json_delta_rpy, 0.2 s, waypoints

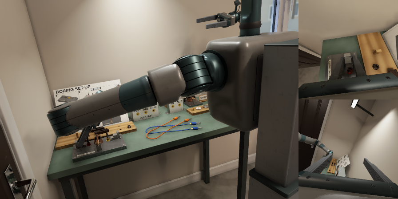R 549 -245 562, 34 94 -7, 91 -30 28, 128. L 582 562 43, 10 57 -82, 99 -17 0, 35. Base. Camera -408 618 546, 85 -41 -32, -46 -88 -10

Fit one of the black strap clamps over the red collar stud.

{"right": {"position": {"x": 0.1, "y": -0.1, "z": 0.0}}, "left": {"position": {"x": -0.4, "y": 0.3, "z": 3.9}}, "base": {"forward": 0.1, "left": 0.0, "turn_left": 0.0}}
